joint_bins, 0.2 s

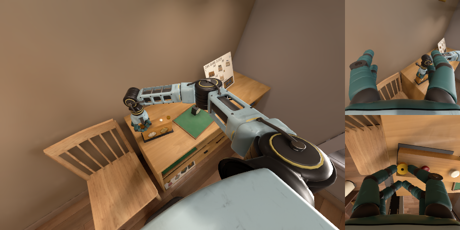R joints 79 27 -94 78 -98 79 -36, 529 -112 132, 0 0 -100, -3 -100 0, 18, tips 19 -17 131, 19 17 131, -19 6 127, -19 -8 127. L joints 25 55 20 141 -98 66 -75, 435 198 561, 78 -60 -14, -61 -79 -1, 112, tips 19 66 131, 19 -66 131, -19 -66 131, -19 66 131. Torso joints 774. Base. Head -33 48. Camera 119 -42 672, 55 -37 -75, -55 -83 0

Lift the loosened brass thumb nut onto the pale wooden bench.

129 129 126 127 129 128 75 7 128 128 128 128 128 128 128 128 128 128 128 128 128 128 128 128 128 128 128 255 128 128 128 128 128 128 128 128 128 128 128 128 128 128 128 128 128 128
